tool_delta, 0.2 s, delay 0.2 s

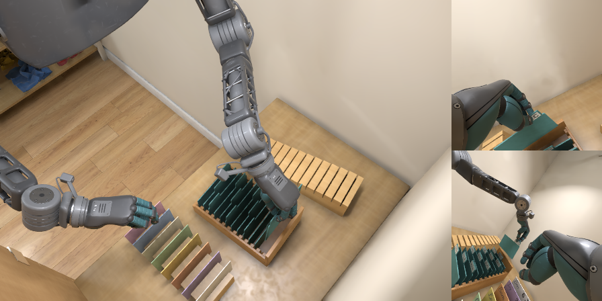R -228 763 284, 50 86 0, 86 -50 1, 10, tips 15 34 124, 24 59 125, 6 59 126, -10 40 66. L 70 808 306, 0 100 -10, -78 6 62, 0, tips 15 -41 124, 24 -54 125, 7 -54 125, -10 -42 56. Base. Camera 1063, -6 86 51, 100 7 0

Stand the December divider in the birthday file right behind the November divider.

R500500500500500500499t500501500i500500500m500500500r500500500 L511502503500500500501t501489496i499504498m499504498r500500500 B500500500
